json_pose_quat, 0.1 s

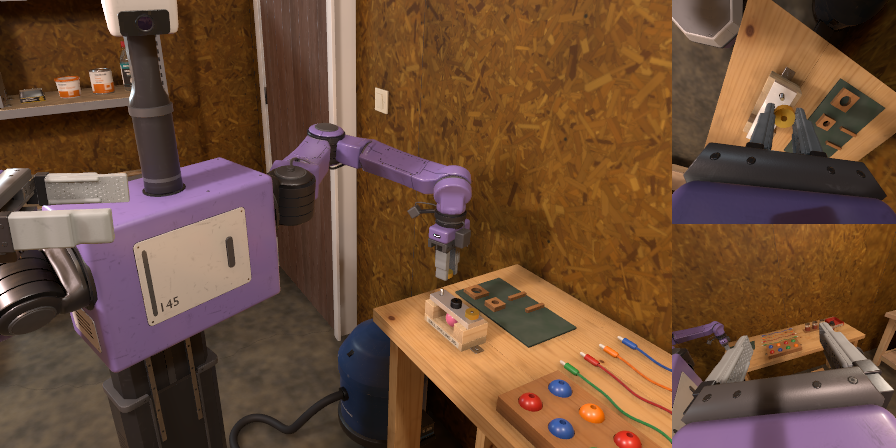R 367 -204 571, 52 85 -7, 86 -52 4, 94. L 239 561 135, 1 0 -100, -2 100 0, 27. Base. Camera 841 -365 757, -66 63 -42, 70 72 -2
{"right": {"position": [0.367, -0.204, 0.571], "rotation": [0.321, -0.629, -0.373, -0.602], "gripper": 0.094}, "left": {"position": [0.239, 0.561, 0.135], "rotation": [0.003, -0.010, 1.000, 0.002], "gripper": 0.027}, "base": [0.000, 0.000, 0.000]}

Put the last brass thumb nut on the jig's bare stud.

{"right": {"position": [0.368, -0.204, 0.571]}, "left": {"position": [0.233, 0.555, 0.134], "rotation": [0.002, -0.046, 0.999, -0.001], "gripper": 0.000}}
